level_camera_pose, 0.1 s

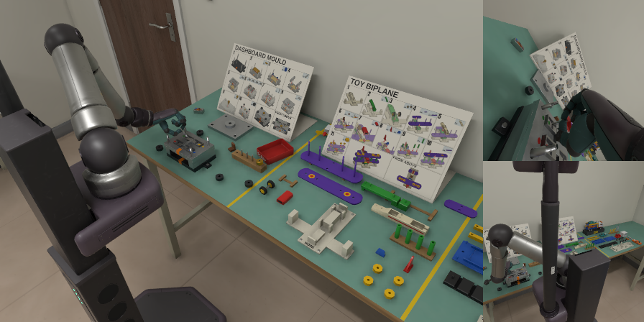R -290 842 1247, 60 79 -9, 62 -39 68, 0, tips 18 36 107, 19 53 108, 6 43 68, -10 42 60, -22 40 54. Base. Camera 941, -5 63 78, 100 8 0
R427710562560579491562461568000t500500500i500500500m500500500r500500500l500500500 B500500500

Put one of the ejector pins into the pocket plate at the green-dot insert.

R428710562558581490563463569000t500503499i501497499r500500499
